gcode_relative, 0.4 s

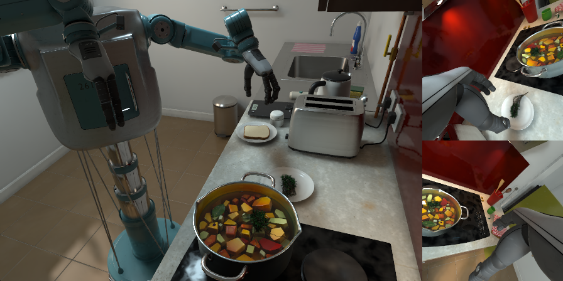R 499 1 437, 0 0 -100, 100 0 0, 96, tips 15 -12 123, 21 106 124, 4 106 125. L 394 422 320, 2 -4 -100, -96 -27 -1, 63, tips 15 -9 125, 21 -86 126, 4 -89 125. Camera 1069 -18 694, -77 32 -55, 42 91 -7

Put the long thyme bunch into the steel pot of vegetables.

T2 G91 G1 X39.7 Y31.7 Z-67.0 A-2.0 B-0.8 C14.9 S66.8
T2 M100 (thumb) 0.2 8.2 0.0
T2 M100 (index) 0.0 -3.2 0.1
T2 M100 (middle) 0.0 1.0 0.0
